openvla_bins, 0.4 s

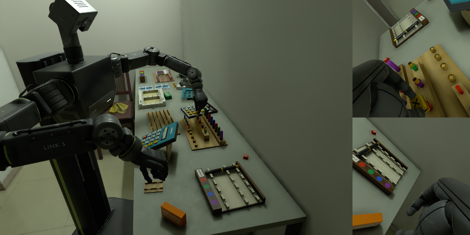R -55 169 622, 6 89 45, 98 -14 13, 14, tips 13 21 105, 13 58 106, 6 36 62, -8 33 55, -18 33 50. L 118 -38 1224, 0 90 43, -31 -41 86, 7, tips 13 -26 105, 13 -55 105, 6 -37 56, -8 -35 50, -18 -35 45. Base. Camera 640, -7 -89 -45

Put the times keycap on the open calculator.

128 128 128 128 128 128 42 128 128 128 128 128 128 128 128 128 128 128 128 128 128 128 137 95 195 127 126 131 0 128 128 128 128 128 128 128 128 128 128 128 128 128 128 128 128 128 128
